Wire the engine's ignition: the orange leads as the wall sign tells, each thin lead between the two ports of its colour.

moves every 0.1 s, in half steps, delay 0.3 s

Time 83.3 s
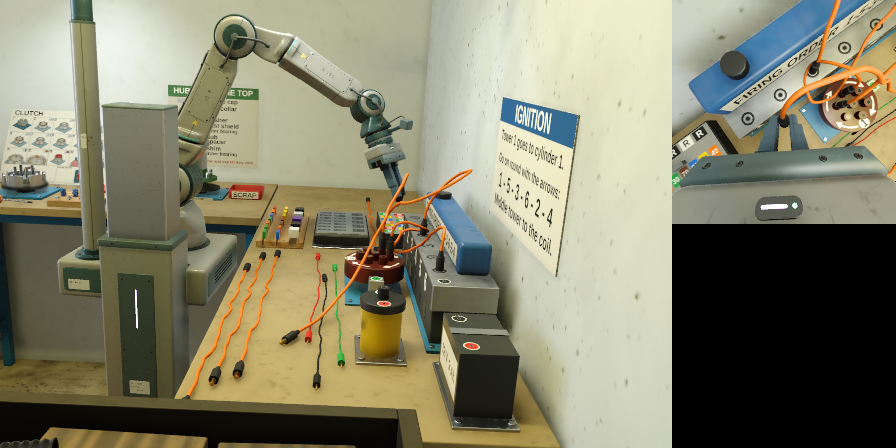C515 R546580623543587475450500413014e442489630

R525522488494490487500
R513518494497492490500
R506510497
hold
hold
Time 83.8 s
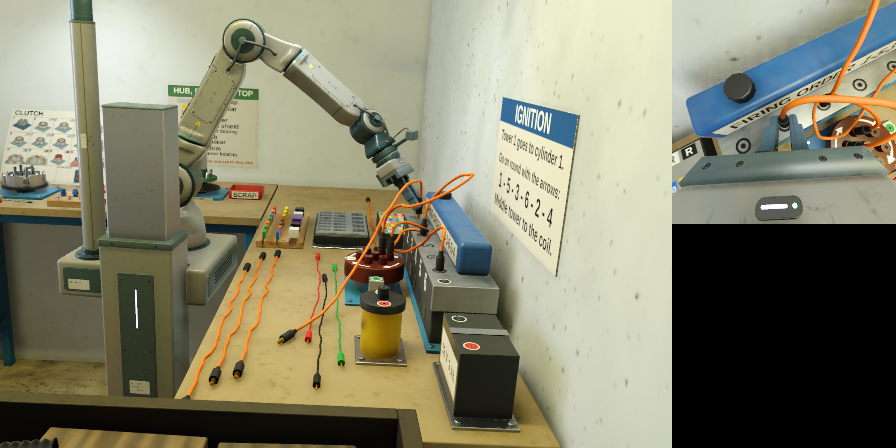C515 R555585618559577475461500408014e446491632

hold
R500500500
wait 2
R498506502
R498512502
R498514502
R500512500
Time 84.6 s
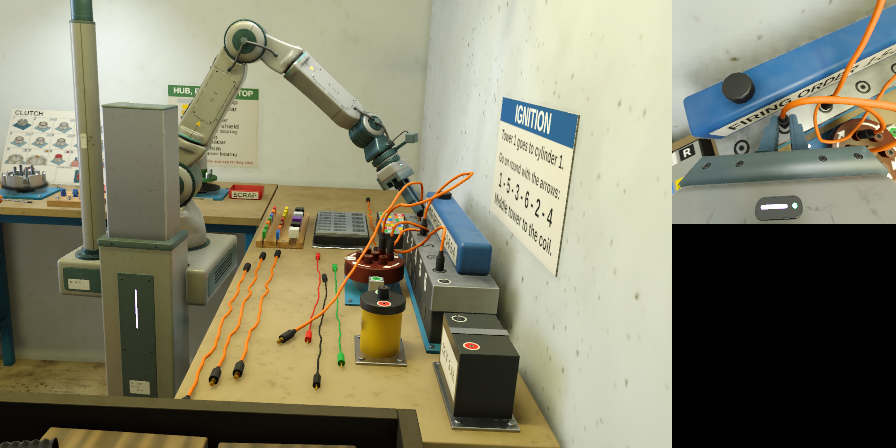C515 R555586618559577475461500408014e447491632

R500510500
R500512500
R500512500
R500512500
R500512500
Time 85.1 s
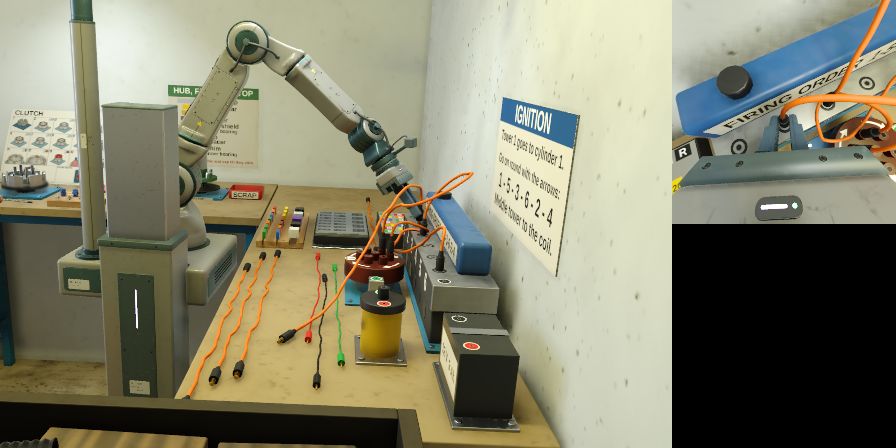C515 R555589618559577475461500408014e448492633

hold
hold
hold
hold
R500514500e508504497
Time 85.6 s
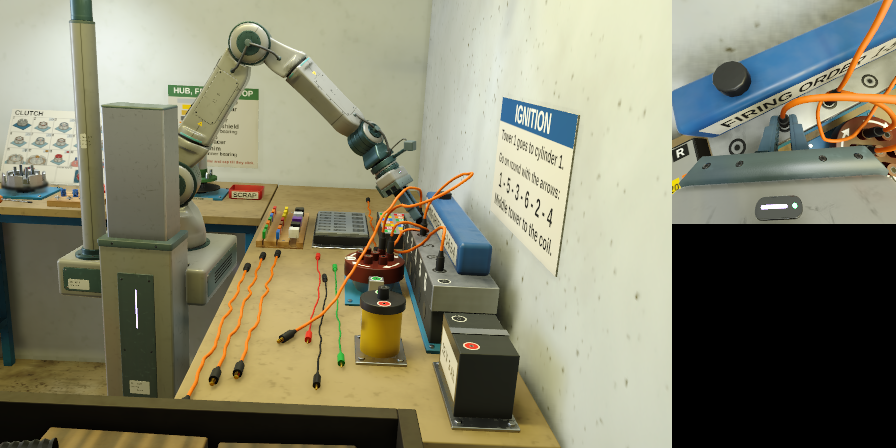C515 R555590618560576475461500408014e449493634

R500524500e512506500
R500530500
R500534500
hold
hold
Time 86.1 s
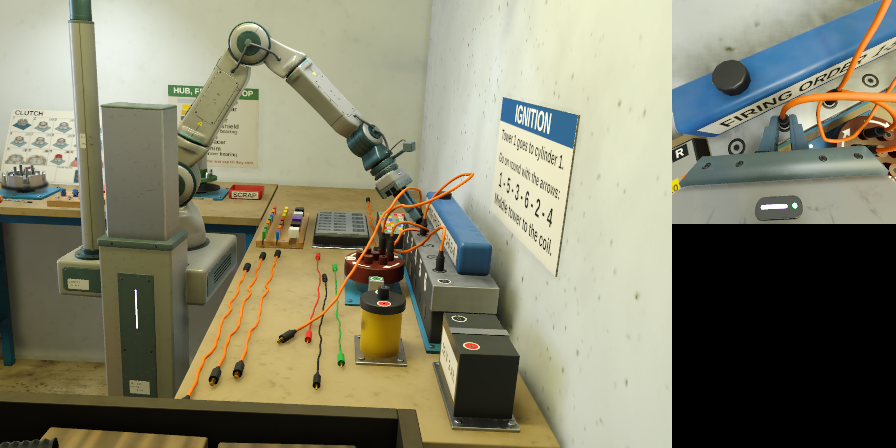C515 R555591618561576475461501408014e450493635

R500512500
R500500500
R500498500
hold
hold
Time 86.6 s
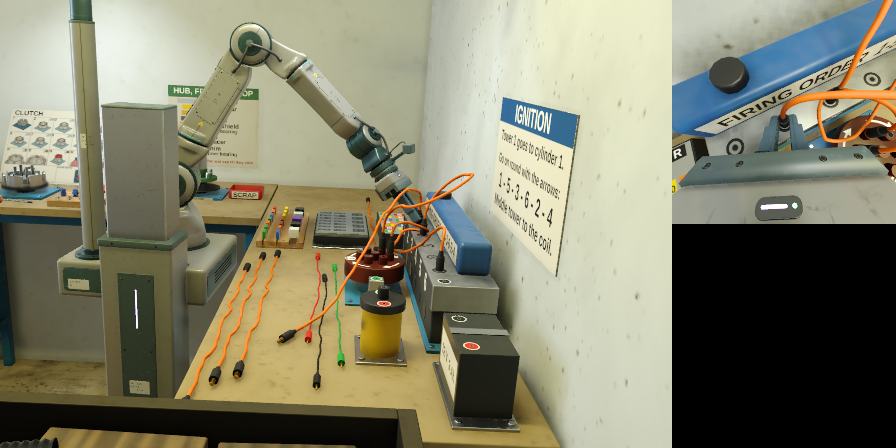C515 R555592618560576475461500408014e450493634

R500498500500500500510
R500498500500500500506
hold
hold
hold
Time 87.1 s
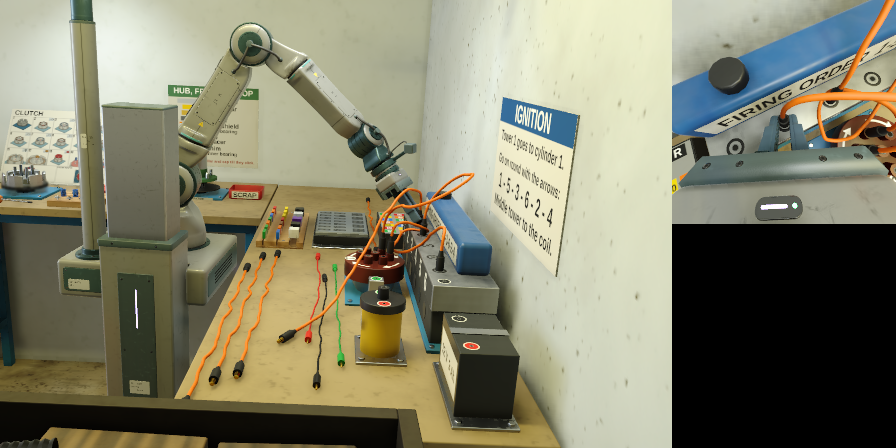C515 R555592618559577475461500408024e450493634

hold
R496494503
R490488503
R483480507
R475474510500498502500
R461474510501494506500
R442480505504490512500
